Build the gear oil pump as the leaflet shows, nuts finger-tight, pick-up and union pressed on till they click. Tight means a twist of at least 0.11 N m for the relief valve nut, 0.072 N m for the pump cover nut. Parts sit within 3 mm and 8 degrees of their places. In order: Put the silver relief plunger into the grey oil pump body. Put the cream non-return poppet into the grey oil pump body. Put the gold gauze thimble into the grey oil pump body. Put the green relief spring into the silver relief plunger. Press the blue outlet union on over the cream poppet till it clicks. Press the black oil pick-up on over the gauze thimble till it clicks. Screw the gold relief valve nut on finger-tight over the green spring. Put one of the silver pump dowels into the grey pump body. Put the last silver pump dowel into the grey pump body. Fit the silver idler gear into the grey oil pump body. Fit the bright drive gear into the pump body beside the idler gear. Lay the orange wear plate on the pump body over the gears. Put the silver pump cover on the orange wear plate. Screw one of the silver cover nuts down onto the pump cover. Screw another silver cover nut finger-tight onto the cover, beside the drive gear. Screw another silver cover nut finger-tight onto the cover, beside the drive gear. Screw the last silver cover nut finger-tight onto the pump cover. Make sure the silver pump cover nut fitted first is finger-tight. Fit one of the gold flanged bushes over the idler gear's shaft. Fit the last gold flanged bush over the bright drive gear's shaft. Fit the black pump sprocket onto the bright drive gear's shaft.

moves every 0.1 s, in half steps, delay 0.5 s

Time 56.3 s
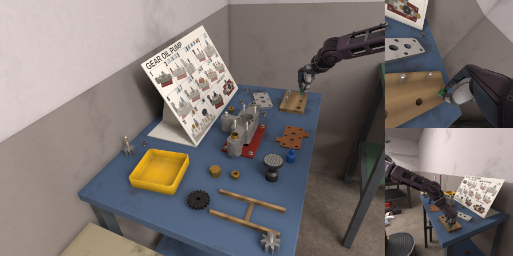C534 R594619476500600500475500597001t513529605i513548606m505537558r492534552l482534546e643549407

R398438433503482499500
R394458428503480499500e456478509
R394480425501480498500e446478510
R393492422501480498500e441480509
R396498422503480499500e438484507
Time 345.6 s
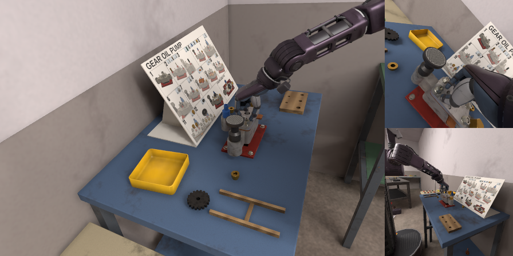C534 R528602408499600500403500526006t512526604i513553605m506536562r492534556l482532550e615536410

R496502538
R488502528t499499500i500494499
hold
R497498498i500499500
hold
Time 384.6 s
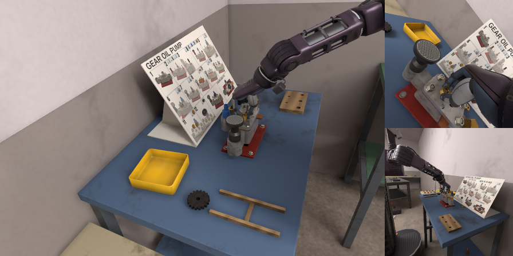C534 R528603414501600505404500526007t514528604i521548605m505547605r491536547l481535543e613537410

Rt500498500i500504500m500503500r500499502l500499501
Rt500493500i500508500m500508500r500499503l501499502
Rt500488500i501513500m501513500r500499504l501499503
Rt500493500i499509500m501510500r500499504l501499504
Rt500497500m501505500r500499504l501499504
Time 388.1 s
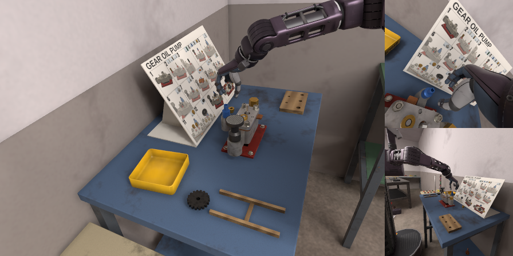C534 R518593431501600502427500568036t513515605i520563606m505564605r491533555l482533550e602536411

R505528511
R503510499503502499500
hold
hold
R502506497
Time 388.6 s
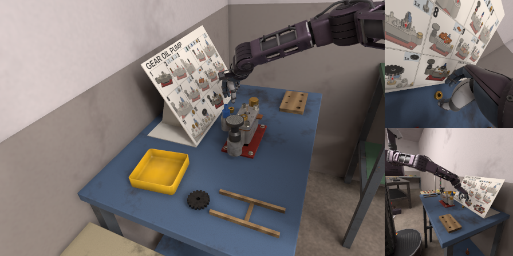C534 R523612458500600499471501596036t513515605i520563606m505564605r491533555l482533550e588544410

R504512498
R504518498
R501522498
R501526498
R499526497
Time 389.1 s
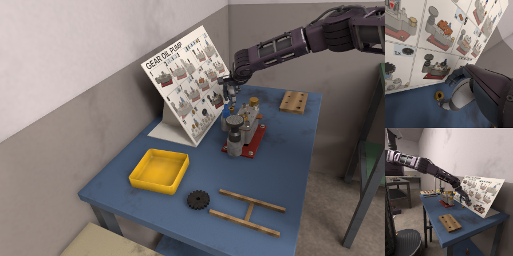C534 R523616459500600500474500597036t513515605i520563606m505564605r491533555l482533550e586546409

R501518498
R501510498
hold
hold
hold
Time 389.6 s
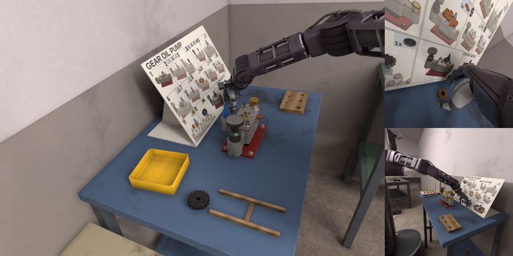C534 R523621459500600500474500597036t513515605i520563606m505564605r491533555l482533550e585549408

R499496494501500503500t500506500i500494500m500495500
hold
Ri500494500m500495500
Rt500505500i500494500m500495500
Rt500504500i500494500m500495500
Rt500504500i500494500m500495500
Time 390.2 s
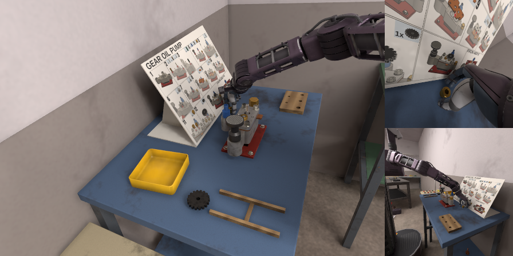C534 R524624460500600500474500597036t513515605i520563606m505564605r491533555l482533550e584550408

Rt500504500i500494500m500495500
Rt500501500i500498500m500499500
Rt500506498i499497498m500498498
Rt501511497i499496498m500496498r500500498l500500498
Rt501514496i499494498m500495498
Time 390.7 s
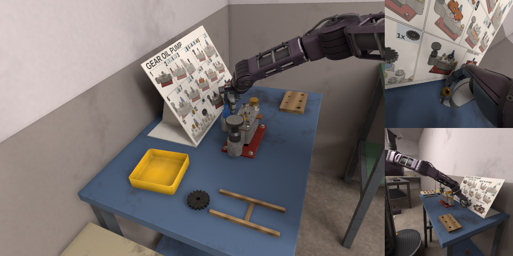C534 R523624459499600500474500597019t513523605i520554606m505556605r491533555l482533550e584550408

Rt501512496r500500497
Ri499493498m499494498l501500498
Rr500500498
Rr500500498l501500498
R499492497
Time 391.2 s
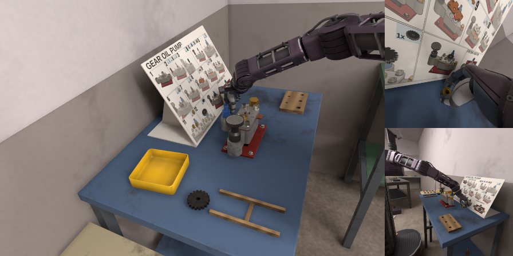C534 R523624459499600500474500597016t513524604i520551605m505554605r491533555l482533550e584550408

R499486497t500511497r500500498l500500498
R502466494500498500500
R503438488500494500500r500501498l500500498
R510414466500484500500
R516402432500466500500
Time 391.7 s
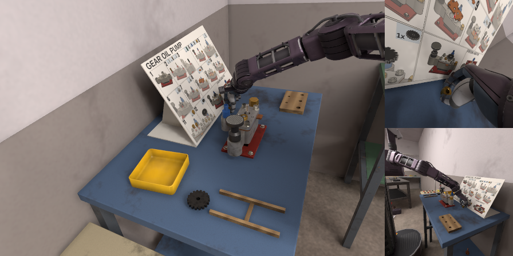C534 R523624459499600500474500597014t513525604i520551606m505554605r492533551l483533547e584550408

R522398397498448499500
R528394375498436499500t501511497r500501499l500501499
R530408368498434499500
R527432376498436499500
R519468402498448499500
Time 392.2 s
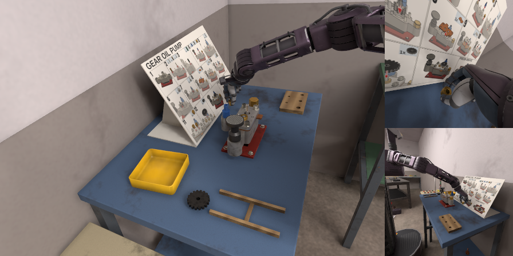C534 R524613457499600500469499595014t512525604i520551605m505554605r492534549l482533544e591545410

R511506440497468498500
R505524470497486498500r500501499l500501500
R501518488498494499500
hold
hold
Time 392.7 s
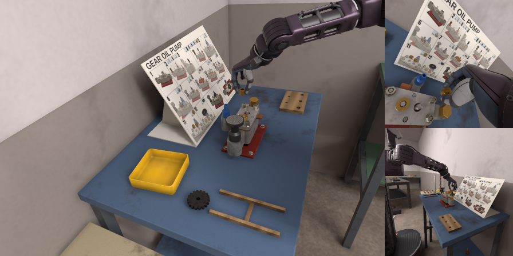C534 R530590429499600501428499569014t512525604i520551605m505554605r492535548l482534543e614535410

hold
R499500497499500502500
R501502496501500506500
R502506494
R501508496502500504500
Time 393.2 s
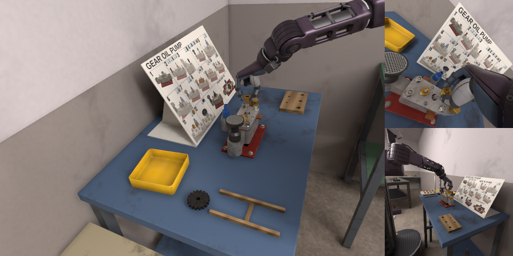C534 R532592421500600500418500557014t512525604i520551605m505554605r492536547l482535543e617535410

R499510497
R499510497
R499510497
R499512497
R499512497
R499510497
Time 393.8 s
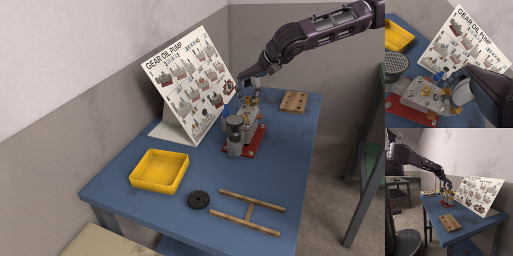C534 R532593420497600500418497557014t512525604i520551605m505554605r492536547l482535543e618535409

R499510497
R499510497
R499510497
R498510499
R498510499
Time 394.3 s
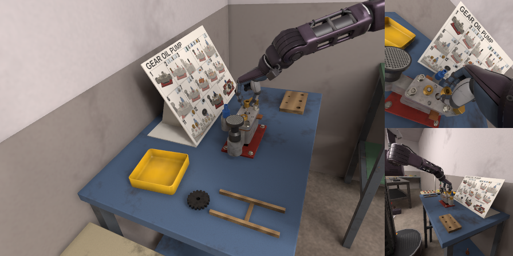C534 R532596420497600501418497557014t512525604i520551605m505554605r492536547l482535543e618536409

R499510497
R501512498t502511497i498493497m501494497
R501512498
R499510497
R499510497e493494503
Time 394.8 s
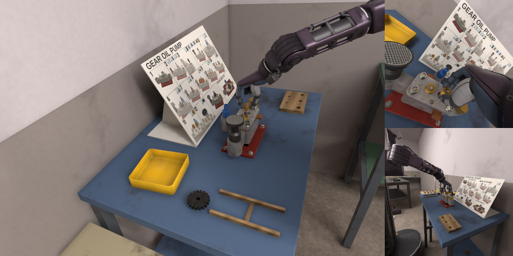C534 R532599420497600501418497557014t512525604i520551605m504554605r492536547l482535543e617537410

R499508497e494494501
Rt500510498i499495499m500496499
Rt500508498i499496499m500497499
Ri500498500
Ri500498499m499496499
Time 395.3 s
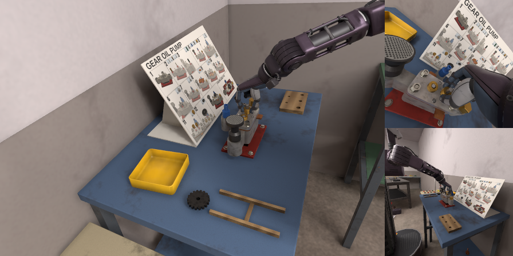C534 R532602420497600501418497557015t513525604i520550605m506553605r492536547l482535543e617538410

Rt500504499i500498499m499497499
Rt500502500i500499500m500499500
Rt500499500i500501500m501501500
Rt500497500i499505500m501504500
Rt500493500i500510500m500508500r500500501l500500501
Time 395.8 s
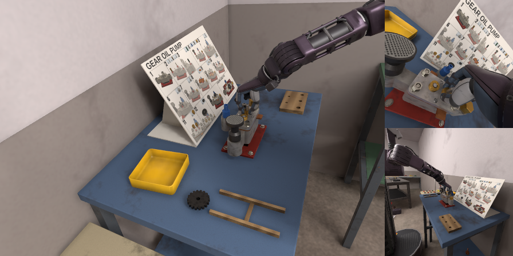C534 R532603420497600501418497557010t514528604i519548605m506552604r492536547l482535543e616537410

Rt499492500i500510500m500508500r500497503l500499503
Rt499495500m500504500r500498506l500499504
Rr500499506l500499504
Rl501499504
Rr500500503
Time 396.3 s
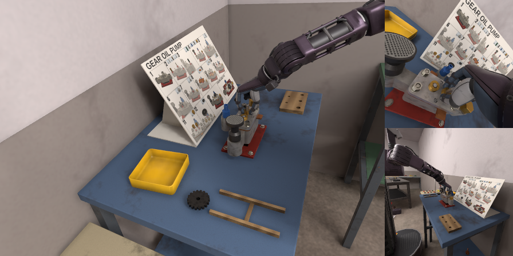C534 R532603420497600501418497557014t514525604i519550605m506554605r492536547l482535543e616537410

hold
R499492497m499500501
R499480497
R499454497
R496432492i501500501
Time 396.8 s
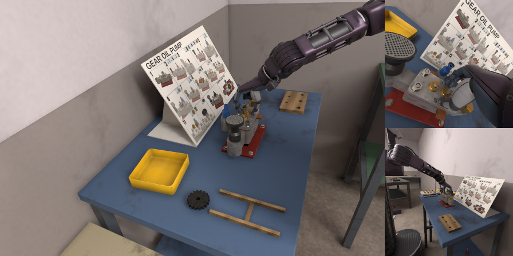C534 R532603420497600501418497557029t513519604i519560605m506560605r492534554l481533548e616537410

R481420471500494500500
R467424445501488498500
R448446415501480498500
R437472396499476497500
R432490385499474497500
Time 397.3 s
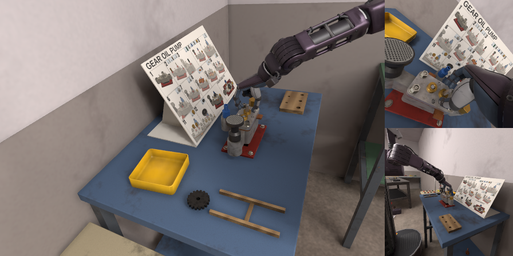C534 R532599420497600501418497557029t513519604i519560605m505560606r492534555l482533550e617536410

R430500381499474497500e401502504
R431518383498474499500e397506496
R431534383500474500500e391516488
R431558383500474500500e386530477
R431578383499474497500
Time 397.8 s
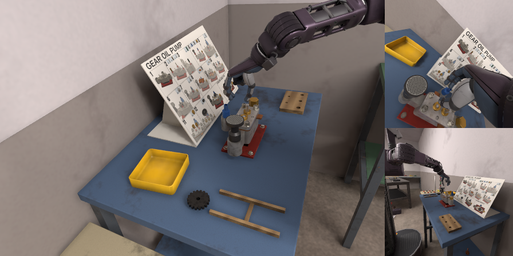C534 R522584405498600501412497547029t513519604i520560606m505560606r492534555l482533550e609534411

R436588390498474499500
R444588403500478500500
R462584431500484500500
R479576460500490500500
R494552484
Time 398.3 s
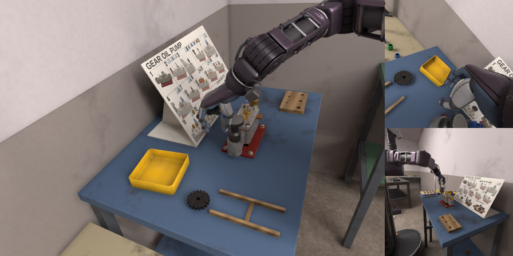C534 R505590376499600500403499526029t513519604i520560606m505560606r492534555l482533550e582537409

R501530496
hold
hold
hold
Rt500494501i500506500m500506500
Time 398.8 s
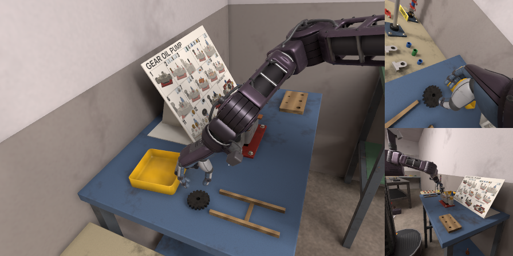C534 R492613355501600500400501509029t513519604i520560606m505560606r492534555l482533550e563552399

R501500498t500482501i500518500m500518500
Rt500480500i500519499m500519499
hold
hold
Rt500498500m500502500
hold
